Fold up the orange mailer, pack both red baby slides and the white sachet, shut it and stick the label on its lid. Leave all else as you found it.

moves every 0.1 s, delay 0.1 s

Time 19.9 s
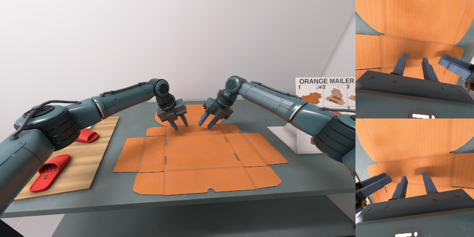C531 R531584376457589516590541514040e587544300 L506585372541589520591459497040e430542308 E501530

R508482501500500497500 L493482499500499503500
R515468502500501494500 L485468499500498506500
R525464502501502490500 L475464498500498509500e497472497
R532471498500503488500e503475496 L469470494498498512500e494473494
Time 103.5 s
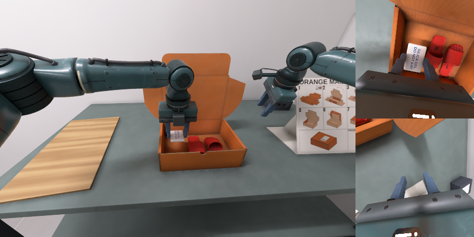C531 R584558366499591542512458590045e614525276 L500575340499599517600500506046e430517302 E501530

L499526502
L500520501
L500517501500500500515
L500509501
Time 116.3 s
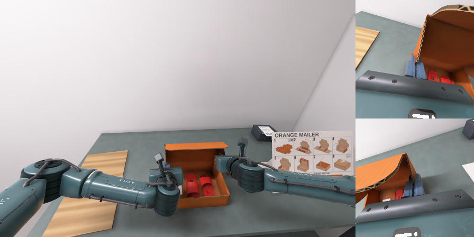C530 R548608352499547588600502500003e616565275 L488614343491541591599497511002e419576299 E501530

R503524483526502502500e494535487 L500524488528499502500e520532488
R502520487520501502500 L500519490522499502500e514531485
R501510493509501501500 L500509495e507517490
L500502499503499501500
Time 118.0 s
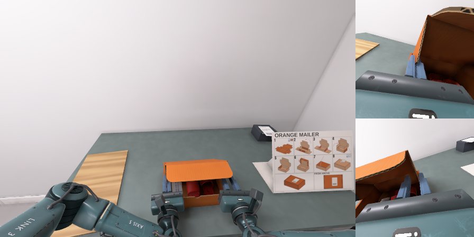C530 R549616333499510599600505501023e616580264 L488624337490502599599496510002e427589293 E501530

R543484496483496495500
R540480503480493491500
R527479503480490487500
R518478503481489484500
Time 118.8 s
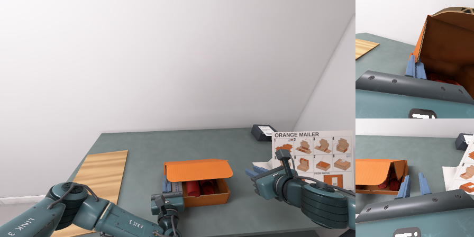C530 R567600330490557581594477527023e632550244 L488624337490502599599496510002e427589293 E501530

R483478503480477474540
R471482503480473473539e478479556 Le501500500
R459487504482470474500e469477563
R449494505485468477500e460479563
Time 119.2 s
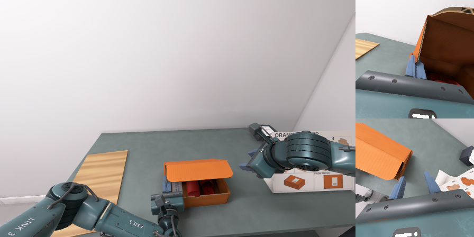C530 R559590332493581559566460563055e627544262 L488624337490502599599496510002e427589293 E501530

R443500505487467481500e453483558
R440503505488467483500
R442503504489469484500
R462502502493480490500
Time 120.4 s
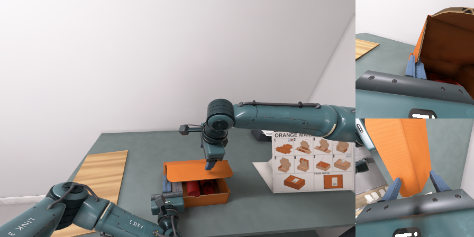C530 R524592336498595531494469595076e596536295 L488624337490502599599496510002e427589293 E501530

R499516502500500501492
R499512500500500501500
R500512501500500500493e499504501
R500513502e499503501
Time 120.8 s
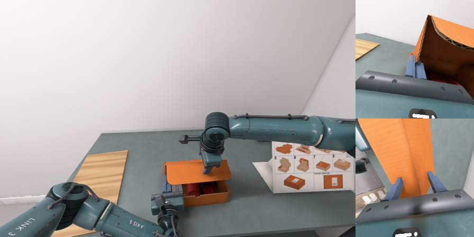C530 R524601338497595531492469595065e596541296 L488624337489502599599496511002e427589293 E501530

R499512504500500500492e499503501
R499512505500500500500
R499510507501500500491
R499510507
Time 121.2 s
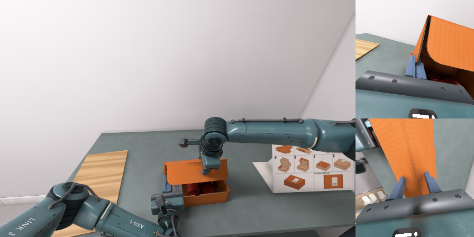C530 R524605339498595531492469595051e595542296 L488624338489502599599496511002e427589293 E501530

R499509507501500501490
R499508507504501501500
R499508506507501501500
R500507504506500501500
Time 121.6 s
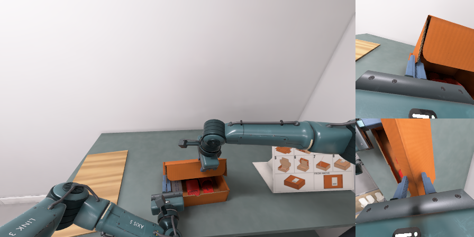C530 R524607342497594534492466594035e594543297 L488624338489501599599496511002e427590293 E501530

hold
hold
hold
L502499499500501499520
hold
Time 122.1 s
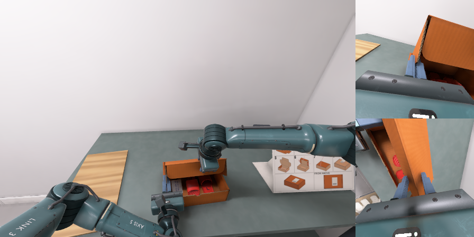C530 R524608342496592539492461592035e595544296 L488624338489502599599496511002e427590293 E501530

hold
hold
L499500501
R500502501
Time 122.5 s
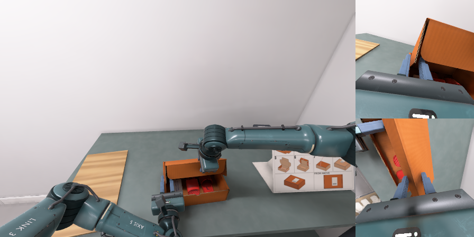C530 R524608342496592539492461592035e595544296 L489623337489502599599496511022e427590293 E501530

L501501492500503500500e494503496
L503501476499507500500e485510488
R500503501501500500500 L504500464499510500500e480515481
R500505503503498500500 L504500461500512500500e478516478
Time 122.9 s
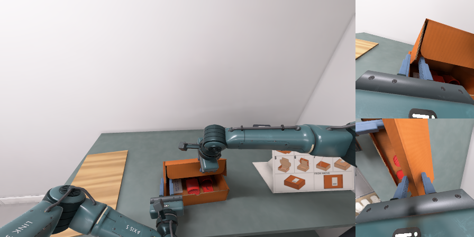C530 R524608342496592539492461592035e595544296 L489624332495502600600496506022e424592291 E501530

R500508502505498500500 L491496469497507506508e471512476
R501511498508499501500 L468488480492499518500e458506473
R502514494511500502500 L452482488488494526500e453499470
R502515492513500502500 L447480490487493528500e456495470
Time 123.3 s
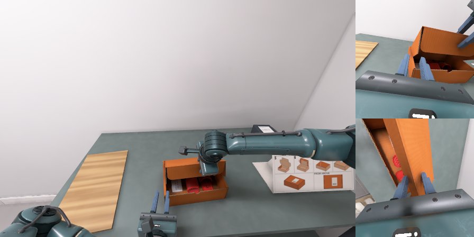C530 R524611343495589546490454588035e596546295 L483621319503508600600508497030e411597280 E501530

R502517492514500501500 L446482491488493526500e460492470
R501519492515500502500 L445486492490493523500
R501521492516501502500 L443490492492494519500
R501522493517501502500 L442494492494496515500
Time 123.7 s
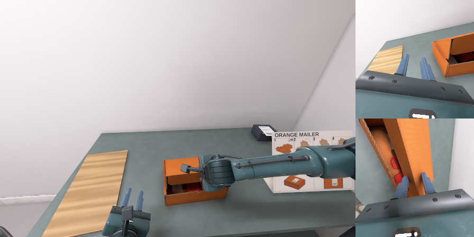C530 R524618339493577564492436576035e599553293 L460613315487524596590544501030e392592268 E501530

R500517494507500501500 L442497492496497512500
R500508495489500499500 L443499493496497510500e464457470
R501502494477500497514 L442500493496497509500e469453468
R502501492473500497500 L441500493496497509500
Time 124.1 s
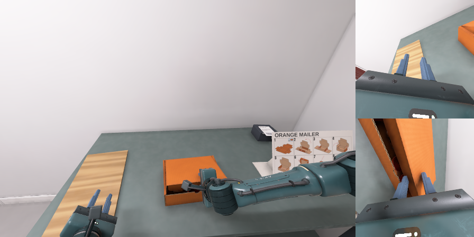C530 R525625336493572569492430571036e598559293 L435611312478528593579561501030e375575256 E501530

R502501489473500497531 L442499492496497509500
R502502487473500497500e491483507 L442499492496497509500
R501506487478500497519e492490506 L442499492496497509500
R500511490485500498500 L442499492495497510500
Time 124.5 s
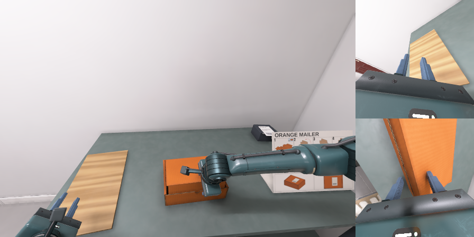C530 R525625332496593536490464593066e596551295 L409611309470530591570572500030e365555239 E501530

R500515493491500499500 L443499492495497510500
R500517495 L442499492496497510500
R501517497 L442499492496497509500
R501514499499500500500 L443499492496497509500
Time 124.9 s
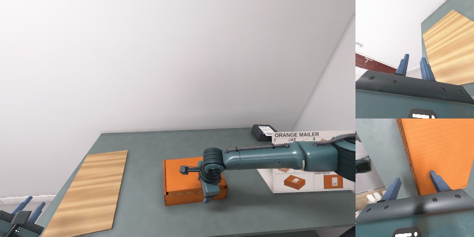C531 R525631329498598521490478597077e594553296 L384611305462530587558581497030e365539226 E501530

R500510499 L443499493496497509500
L443499493496497510500
R503490500499500499500 L443499492495497510500e503491490
R509470502498500497500 L443498492495497509500
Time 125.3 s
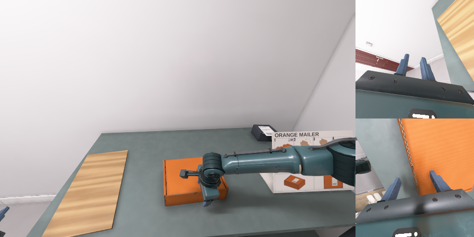C530 R525634329498598521490479597077e593555296 L359610302454530584546589494030e366531220 E501530

R522463506495499492500 L443498492496497509500
R539475509491498485500 L443499492496497510500
R550489512488498480464 L444500492496497510500
R554496513487499479500e493488504 L444499493496498509500
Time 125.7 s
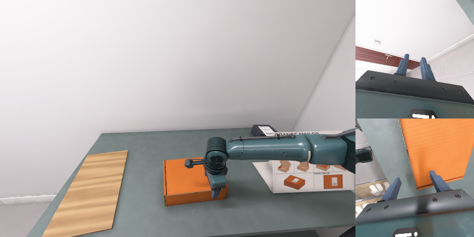C530 R535623331510599514486488598076e596547296 L333610299447528580533594489030e367529219 E501530

R555498513487499478500 L457499494496498507500
R555497513487498478500 L480500496
R555498513487498479500 L496500499
R554498514488498479500
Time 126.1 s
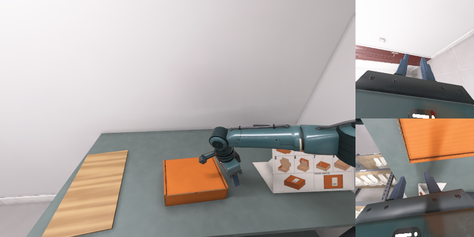C530 R559621336540591494484513598045e593544297 L316610297442526577524596486030e366531220 E501530

R554498513488498478500
R554498513488498478500e484507507
R555499513488498479500e482510507 Le500501499
R555499514488498479500e481517507
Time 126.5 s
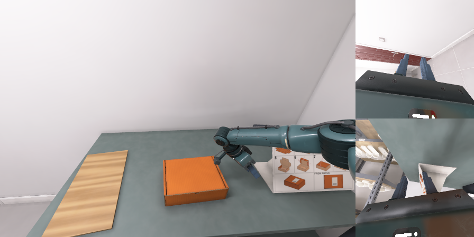C530 R583620341567571480490536593040e587546300 L316610297442526577524596486030e366531220 E501530

R542499511491498483500e484517505
R519500505496498491500e492509502
Re497500501 L500500500
hold
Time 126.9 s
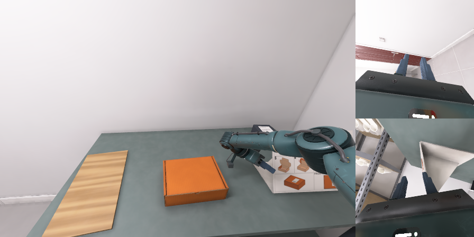C531 R600620345582551472498550587040e581552302 L316610297442526577524596486030e366531220 E501530

hold
hold
R508509501
R514519501
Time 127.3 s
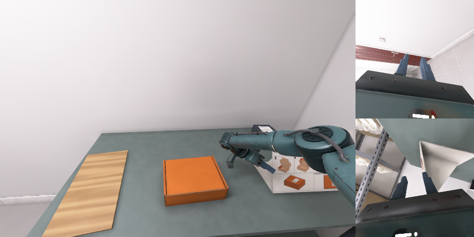C531 R600620345582551473498550587040e581551302 L316610297442526577524596486030e366531220 E501530

R517523500
R516522500
R516522500500499501500e504519495
R516522501e502522496
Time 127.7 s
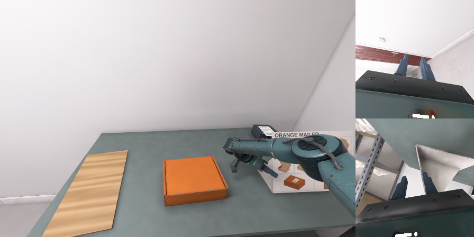C531 R607629345582551473498550587040e581558301 L316610297442526577524596486030e366531220 E501530

R517522500
R515520501
R508512501
R502504500
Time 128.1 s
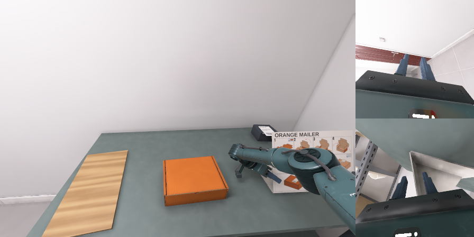C531 R614638345582551473497550587040e580567299 L316610297442526577524596486030e366531220 E501530

hold
R500500500500500500460
hold
R500500500
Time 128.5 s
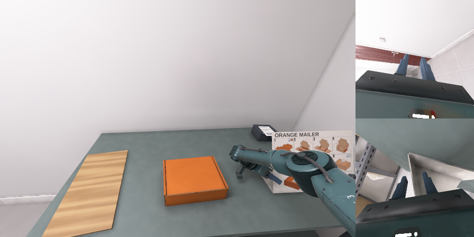C530 R615639345582551474497550587036e580568299 L316610297442526577524596486030e366531220 E501530

hold
hold
hold
hold
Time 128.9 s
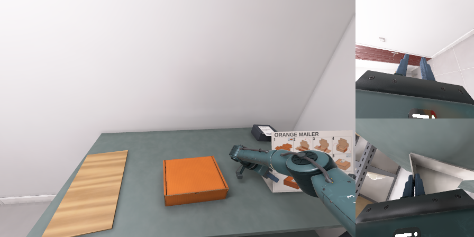C530 R615639345582551473497550587003e580568299 L316610297442526577524596486030e366531220 E501530

hold
R497501487500499500500
R495501473500498500500
R495500466499498500500
